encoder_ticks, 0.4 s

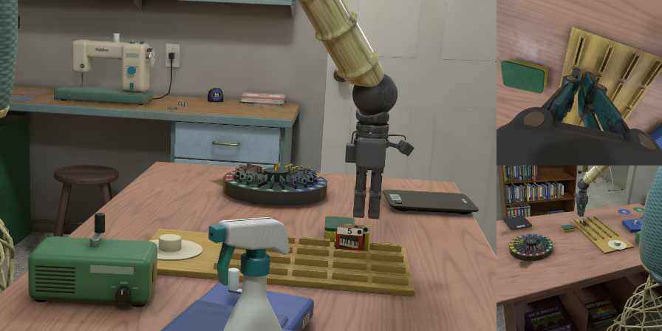R joints 113 34 14 80 -43 -39 40, 815 -476 862, 0 0 -100, -51 -86 0, 8. Torso joints 761. Base. Camera -16 -1784 1271, 39 90 -21, 92 -39 4
3333,2431,2209,2956,1554,1599,2506,8,761,0,0,2048

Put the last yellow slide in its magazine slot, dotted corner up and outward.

3304,2432,2220,2947,1543,1613,2513,9,761,0,0,2048
